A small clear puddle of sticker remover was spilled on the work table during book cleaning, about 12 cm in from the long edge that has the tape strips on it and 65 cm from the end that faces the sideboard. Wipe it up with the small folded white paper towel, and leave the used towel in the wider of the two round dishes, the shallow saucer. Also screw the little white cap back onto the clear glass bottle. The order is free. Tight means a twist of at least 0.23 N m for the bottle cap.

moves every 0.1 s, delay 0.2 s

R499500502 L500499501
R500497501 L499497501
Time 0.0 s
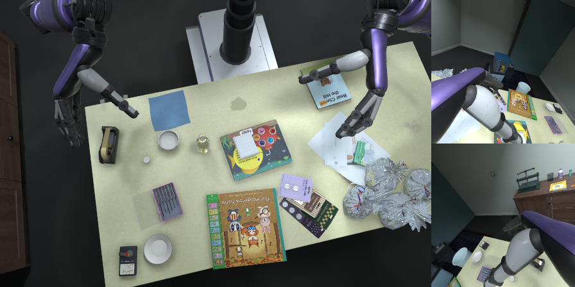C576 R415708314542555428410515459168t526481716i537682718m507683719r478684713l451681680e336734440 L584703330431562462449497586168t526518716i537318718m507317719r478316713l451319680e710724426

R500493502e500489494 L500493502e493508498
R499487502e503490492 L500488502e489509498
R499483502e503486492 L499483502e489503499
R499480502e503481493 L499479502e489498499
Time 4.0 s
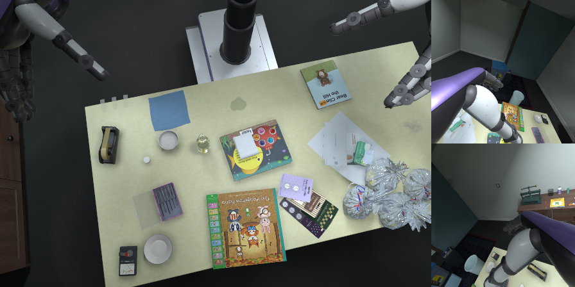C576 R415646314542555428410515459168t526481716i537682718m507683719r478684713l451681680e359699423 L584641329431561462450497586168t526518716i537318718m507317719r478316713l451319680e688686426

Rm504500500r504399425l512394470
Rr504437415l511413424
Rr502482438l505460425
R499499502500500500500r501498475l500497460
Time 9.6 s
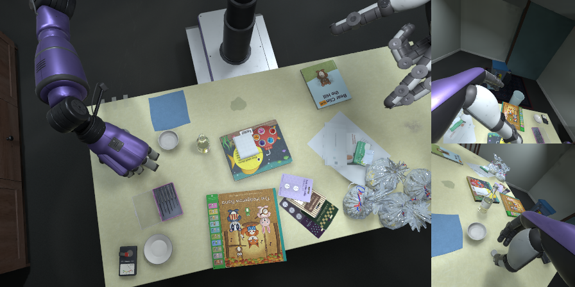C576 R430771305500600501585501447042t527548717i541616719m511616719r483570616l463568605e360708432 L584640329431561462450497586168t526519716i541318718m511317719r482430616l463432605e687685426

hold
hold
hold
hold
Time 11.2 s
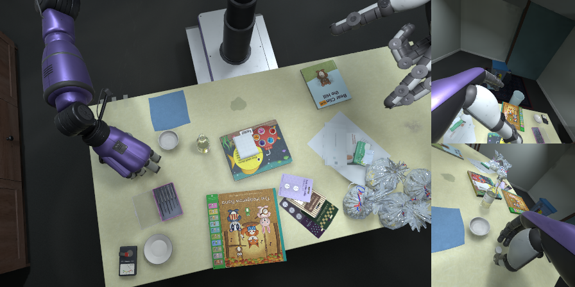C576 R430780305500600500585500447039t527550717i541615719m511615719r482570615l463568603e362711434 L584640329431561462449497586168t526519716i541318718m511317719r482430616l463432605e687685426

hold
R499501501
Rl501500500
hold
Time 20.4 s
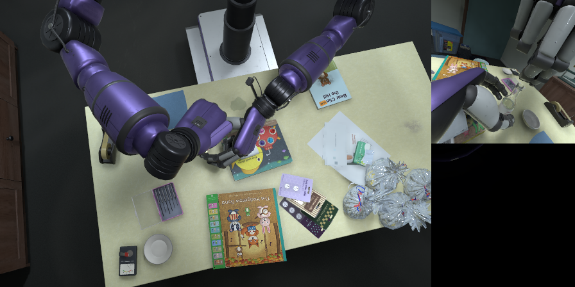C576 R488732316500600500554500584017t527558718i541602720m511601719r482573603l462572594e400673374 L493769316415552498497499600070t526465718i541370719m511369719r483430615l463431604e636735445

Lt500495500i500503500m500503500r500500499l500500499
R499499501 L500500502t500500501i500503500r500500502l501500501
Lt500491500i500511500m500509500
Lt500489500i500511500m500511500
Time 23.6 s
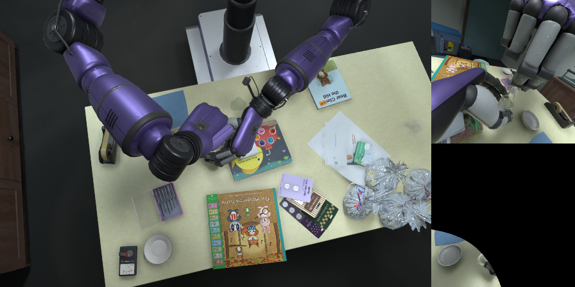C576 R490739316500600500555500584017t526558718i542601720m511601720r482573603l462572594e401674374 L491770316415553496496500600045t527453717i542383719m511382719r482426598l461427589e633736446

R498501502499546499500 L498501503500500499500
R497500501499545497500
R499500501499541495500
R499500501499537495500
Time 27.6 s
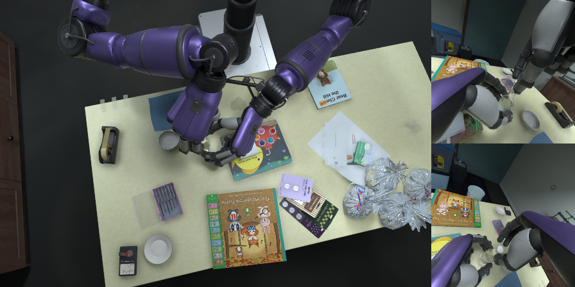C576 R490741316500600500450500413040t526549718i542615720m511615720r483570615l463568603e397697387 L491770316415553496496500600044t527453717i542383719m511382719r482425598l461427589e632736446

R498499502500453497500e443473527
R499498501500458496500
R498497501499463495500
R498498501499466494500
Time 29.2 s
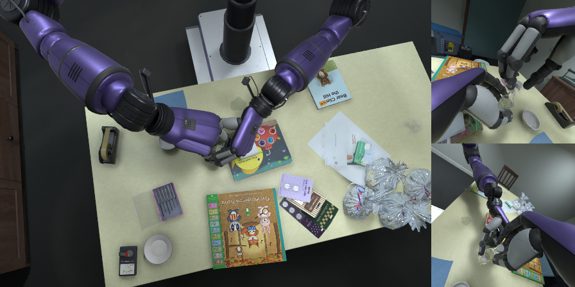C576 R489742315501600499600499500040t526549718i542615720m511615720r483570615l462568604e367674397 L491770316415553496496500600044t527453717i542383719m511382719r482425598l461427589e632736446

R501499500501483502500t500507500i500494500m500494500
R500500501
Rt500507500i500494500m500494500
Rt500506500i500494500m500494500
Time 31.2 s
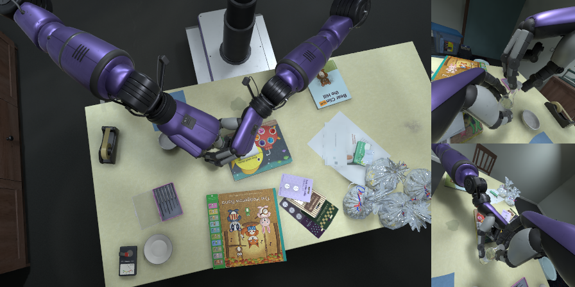C576 R489743316499600501590501456014t526562717i542602719m510603719r483572601l462572592e362672401 L491770316415553497496500600044t527453717i542383719m511382719r482425598l461427589e633736446

R501498502499527500500r500503498l500501499
R501498502499527501500
R501498502499528501500
R501498502500530502500
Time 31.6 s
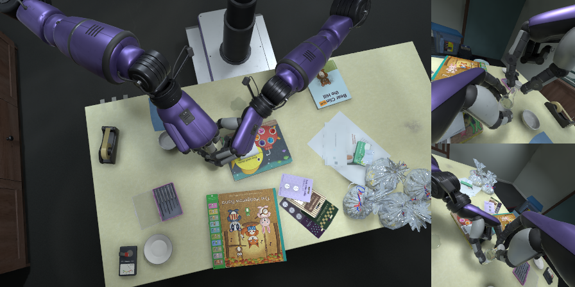C576 R489743316501600501563500422014t525562717i542602719m510603719r483574599l461573589e360675405 L491770316415553497496500600044t527453717i542383719m511382719r482425598l461427589e633735446

R501497501500532502500
R502497500500533503500t509527491m500485494r499501499
R502498500501533503500
R502497500501533503500e553522468
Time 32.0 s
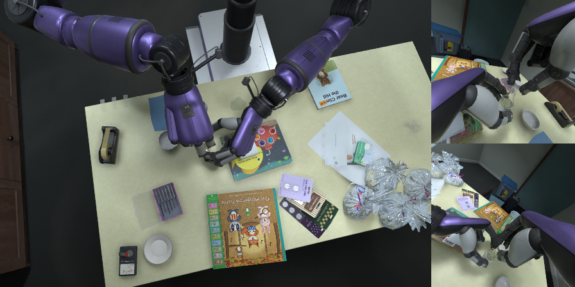C576 R489743317503600500526499403014t520563717i542601719m511605719r483575598l461573589e365682402 L491770316415553497496500600044t527453717i542383719m511381719r482425598l461427589e633735446

R502497500502533504500t514527491
R501497500502522504500
R501497501502508504500t517527491i498491496m498482492 Lt502476494
R500497501
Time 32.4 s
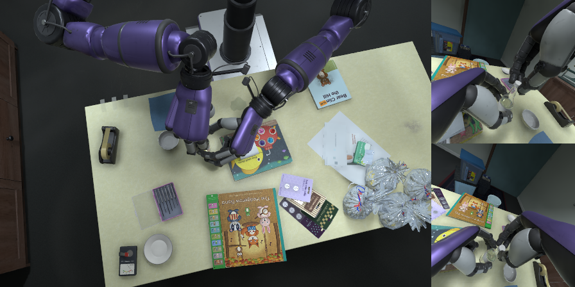C576 R490743317504600499471500404013t517563716i541598718m512606720r482575598l461573589e381692394 L491770316415553497497500600044t526452717i542383719m511381719r482425598l461427589e633735445

Rt518527491i498492497
R500497500500501501500
Rt518528491
Rt511517495i498495498m499489495 Lt502485497i498509498m500508497
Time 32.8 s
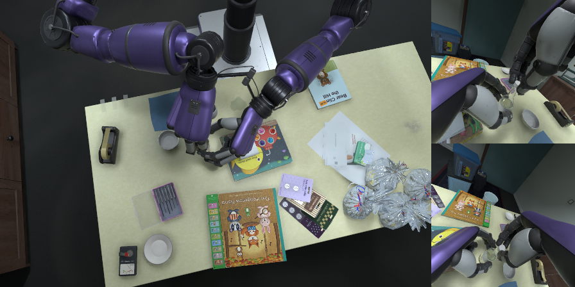C576 R490743317500600500469500405013t519563717i542598718m511606720r482575598l461573589e386693391 L491770316415553497497500600044t526452717i542383719m511381719r482425598l461427589e633735445

Rt500503499i500499499m500498499 Lt500498500i500502500m500502500
Rt498499500i500501500m500501500l500500501 Lt500501500i500499500m500499500l500500501
Rt499498500i500503500m500502500l500500501 Lt500502500i500498500m500498500l500500501
Rt500497500i500504500m500503500l501500500 Lt499503500i500497500m500496500l501500500
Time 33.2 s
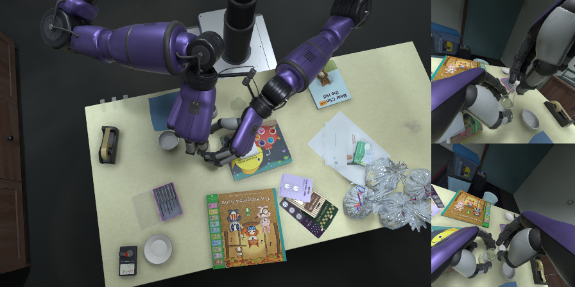C576 R490743316500600500469500405015t519562717i542599718m511607720r482575598l461573589e386693391 L491770316415553497497500600047t526454717i542382720m511380719r482425598l461427589e633735445

Rt501494500i500507500m500505499r500499502l501499502 Lt499506500i500493500m500494500r500501503l501501502
Rt504487500i500514500m500510499r500499503l500500505 Lt500516500i500485500m500486500
Rt506490500i500512501m500506499r500497510l501498506 Lt500514500m500489500r500503511l501503509
Rr500498507l502496510 Lr500502507l501502506
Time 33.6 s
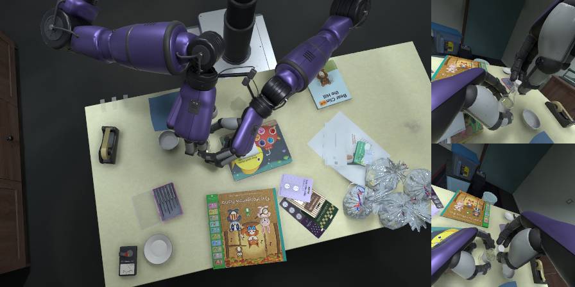C576 R490742316500600500468500405023t519558717i542603718m511611720r482575598l461573590e387693390 L491771316415553497496500600054t526457717i542378720m511376719r482425598l461427589e633736446

Rt503499501m500499500r501495507l502496506 Ll502504506
Rr501497506l501499503 Li499500500r500503506l502502505
Rr500498505l501500503 Ll502502505
R500495502t501500500 L503498502t501505500i500495500m500494500r500502505l501500503
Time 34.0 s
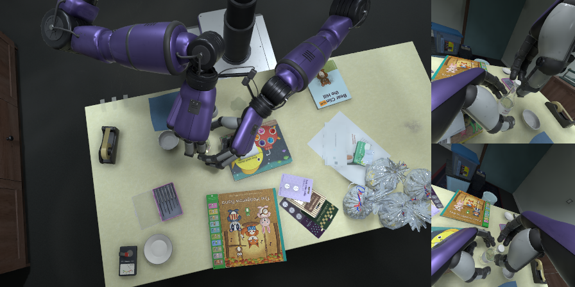C576 R490742316500600500468500405042t525548717i542615719m511617719r483571608l462569600e387693390 L491771316415553496496500600080t526471717i542365720m511365719r483428607l462431597e632736446

R500486501r499501503l501500503 L514495503t501507500i500492500m500492500r500499503l500500503e515491491
R500476501l501499502 L525492504l500499502e525490492
R502470501r500501502 L533490504r500499502e532488493
R506471502499502499500 L537488504e537486492
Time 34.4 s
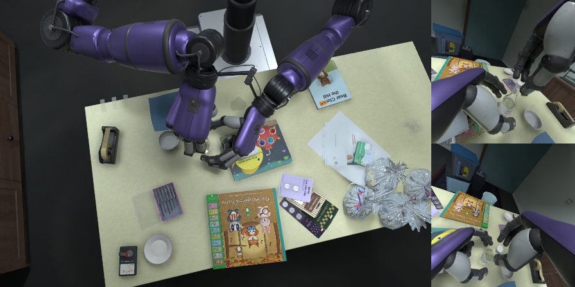C576 R490739316500600499468500405042t526548718i542615719m511616719r483569614l463569603e387692390 L495770316416554495495500600091t526476717i542359720m511359719r483430614l463432603e635736447

R515476502496505496500 L540485504e542483492
R526486504494507494500 L543483505
R534498505492509493500e533516491 L545481505
R537507506491510493500e535522494 L545481505
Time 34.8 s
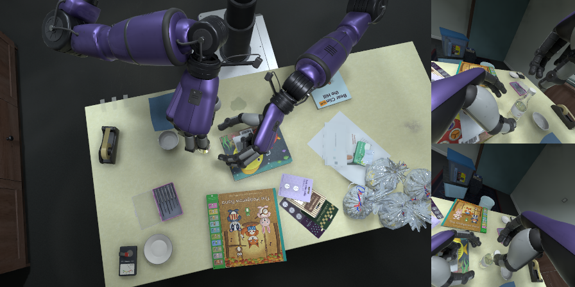C576 R494727316505600495463497407042t526548718i542615719m511616719r483570615l463568604e390689387 L513764317416554494494501600095t527478717i541357720m511357719r483430615l463432604e649735449

R537512506490511492500e537525497 L545481506
R537512506490511491500e537526500 L545481507
R537514506490510491500e536526502 L545481508
R535518506490510492500e535527505 L546482508
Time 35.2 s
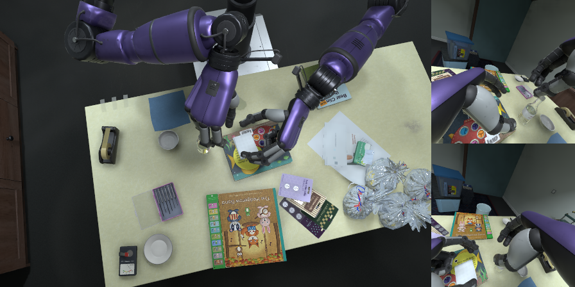C576 R510730317515597480448490415042t526548718i542615719m511616719r483570615l463568604e402698385 L533756318416554494493501600095t527478717i541357720m511357719r483430615l463432604e668730452

R531526506491510491500e532529510 L546483508
R527534507491510491500e526530515 L546483509
R520542507491510492500e520531520 L546484510
R514546506491509492500e514530522 L547484510
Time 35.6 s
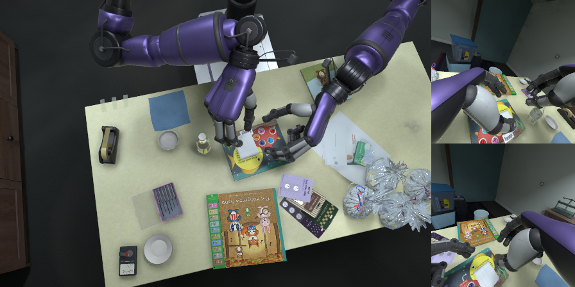C576 R525738317523590463434487426042t526548718i542615719m511616719r483570615l463568604e416709387 L554749320416553494494501600095t527478717i541357720m511357719r483430615l463432604e686722456

R510545506492507493500e509526521 L547484510
R506538505494505494500e507521518 L547484510
R504527504496503496500e506514513 L546483510
R502518504498502498500e505508508 L544485509
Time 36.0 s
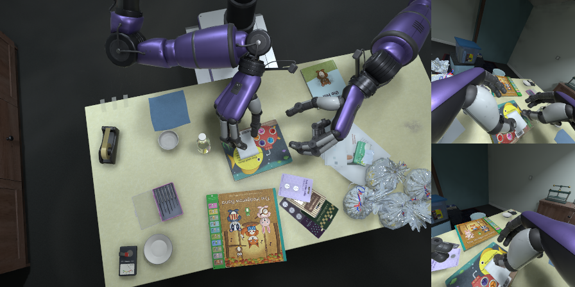C576 R532757318526582450424485437042t526548718i542615719m511616719r483570615l463568604e423722396 L575743324416553495494501600095t527478717i541357720m511357719r483430615l463432604e703712463

R501508503 L538487508
L530490506
L520492504
L511495503
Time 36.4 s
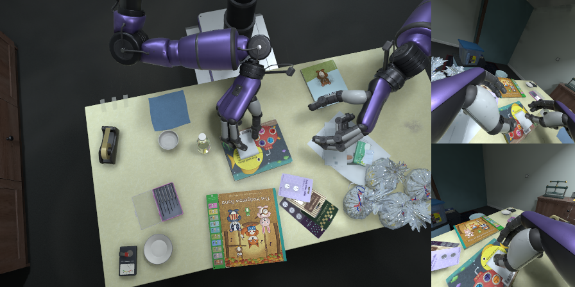C576 R533763319526580446421485440042t526548718i542615719m511616719r483570615l463568604e424726400 L593737327416553495495501600095t527478717i541357720m511357719r483430615l463432604e715703471

L504498502
L500499502
hold
hold
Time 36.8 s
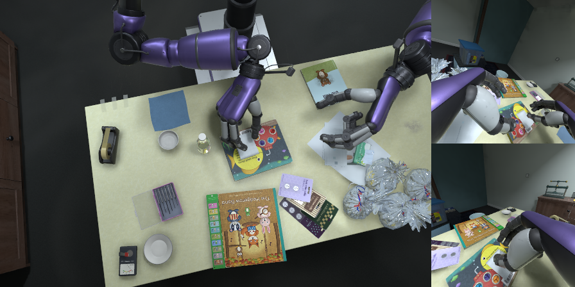C576 R532763319527580447422486440042t526548718i542615719m511616719r483570615l463568604e424726400 L598735328415553496496500600095t527478717i541357720m511357719r483430615l463432604e718700473

R501509500501500500500
R502518498
R502523498501500501500
R501521499501501501500e508503500
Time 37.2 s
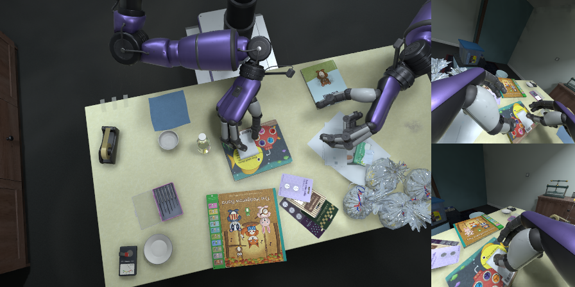C576 R533766319526581448422487439042t526548718i542615719m511616719r483570615l463568604e424726401 L597735328415553496496500600095t527478717i541357720m511357719r483430615l463432604e718700473

R501519501
R500516501500500501500
R499514501
R499511501
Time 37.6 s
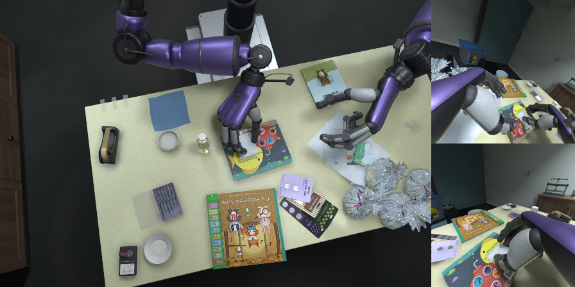C576 R533776318525582448421486440042t526548718i542615719m511616719r483570615l463568604e426729402 L597735328415553496496500600095t527478717i541357720m511357719r483430615l463432604e718700473

R500506501
R499503501 L500499501
Rt498498500
hold
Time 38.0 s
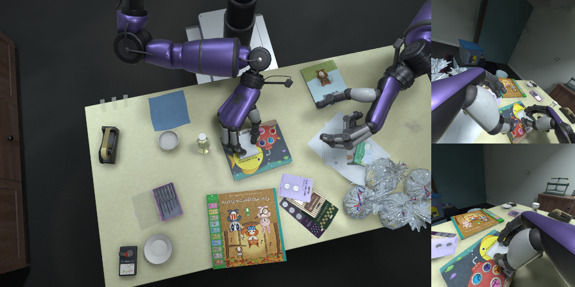C576 R533779318525582448421486440040t528550717i542615719m511616719r483570615l463568604e426730404 L597735328415553497496500600095t527478717i541357720m511357719r483430615l463432604e718700473

Rt498502500i500497500m500496500
Rt498503500i500496500m500495500
R500503500499500502500m500495500
R500503501498500503500t498503500i500496500m500495500
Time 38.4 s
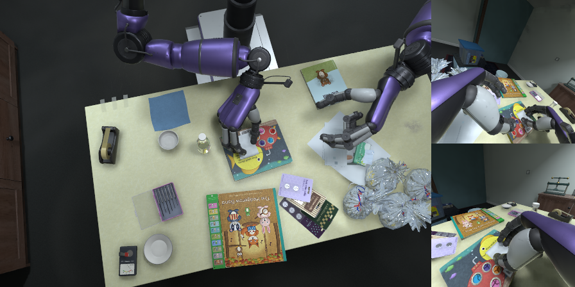C576 R533779318525582449421486440038t528550717i542614719m511615719r483570615l463568604e425730404 L598735328415553497496500600095t527478717i541357720m511357719r483430615l463432604e718700473

Rt498503500i500496500m500495500
R500503500498500502500i500496500m500495500
R500503500498500503500t498503500i499496500m500495500
Rt497502500i500496500m500495500
